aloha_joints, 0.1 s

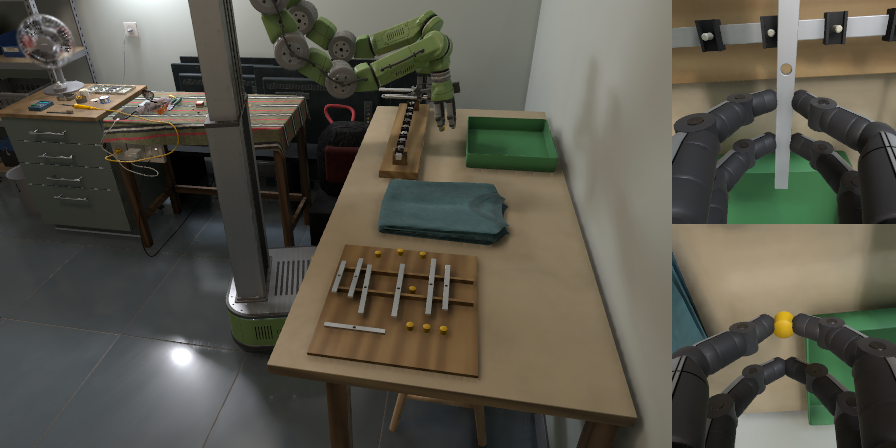R joints -6 16 26 68 131 125 70, 612 -160 164, 18 -6 -98, 33 95 0, 10, tips 18 -13 146, 18 13 146, -18 6 145, -18 -5 146. L joints -10 27 16 67 125 142 26, 590 107 167, 0 -1 -100, 32 95 -1, 7, tips 19 12 146, 18 -11 147, -18 -12 147, -18 11 146. Torso joints 814. Base. Camera 219 -1735 827, 1 84 -54, 100 -4 -4
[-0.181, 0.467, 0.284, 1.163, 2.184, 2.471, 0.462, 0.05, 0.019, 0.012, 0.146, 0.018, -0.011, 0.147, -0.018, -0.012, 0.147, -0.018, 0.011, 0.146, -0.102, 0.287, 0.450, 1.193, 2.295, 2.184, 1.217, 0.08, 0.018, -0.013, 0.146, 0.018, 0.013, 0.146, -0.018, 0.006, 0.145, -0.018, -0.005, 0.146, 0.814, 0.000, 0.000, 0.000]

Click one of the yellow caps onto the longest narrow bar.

[-0.187, 0.472, 0.282, 1.158, 2.181, 2.470, 0.467, 0.00, 0.019, 0.001, 0.141, 0.018, 0.004, 0.140, -0.018, 0.004, 0.140, -0.018, -0.006, 0.139, -0.096, 0.287, 0.449, 1.194, 2.302, 2.180, 1.215, 0.00, 0.018, -0.002, 0.142, 0.018, -0.001, 0.140, -0.018, -0.008, 0.139, -0.018, 0.009, 0.138, 0.814, -0.006, 0.029, 0.058]
